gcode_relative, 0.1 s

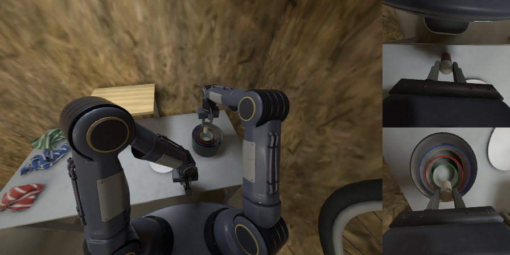R 568 -147 172, 0 -1 -100, 0 100 -1, 31. L 277 0 71, 0 1 -100, 0 100 1, 31. Base. Head -5 48. Camera 51 -8 733, 66 -6 -75, -9 -100 0

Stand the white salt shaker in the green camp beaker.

T1 G91 G1 X0.1 Y-0.1 Z-2.7 A0.0 B0.0 C0.0 S1.2
T2 G91 G1 X0.0 Y0.0 Z0.0 A0.0 B0.0 C0.0 S0.5
